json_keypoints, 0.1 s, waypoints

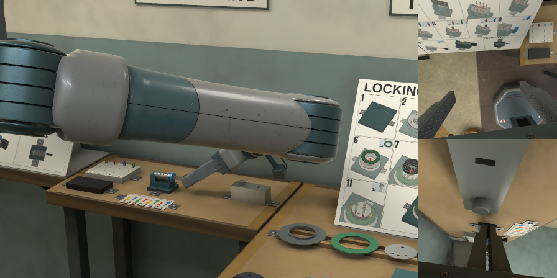R 690 -203 32, 7 81 -58, -100 9 0, 5. L 613 271 306, 0 0 -100, 0 -100 0, 128. Camera -635 -754 590, 89 34 -31, 35 -94 -2
{"right": {"points": [681.4, -300.7, 100.9, 702.2, -204.2, 31.5, 677.3, -202.1, 31.5]}, "left": {"points": [613.3, 271.1, 426.2, 613.2, 197.0, 306.2, 613.0, 345.0, 306.1]}}

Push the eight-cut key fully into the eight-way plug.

{"right": {"points": [683.0, -280.0, 101.3, 701.2, -183.6, 31.6, 681.3, -181.9, 31.5]}, "left": {"points": [613.7, 271.8, 425.9, 613.7, 197.6, 306.1, 613.3, 345.5, 305.8]}}
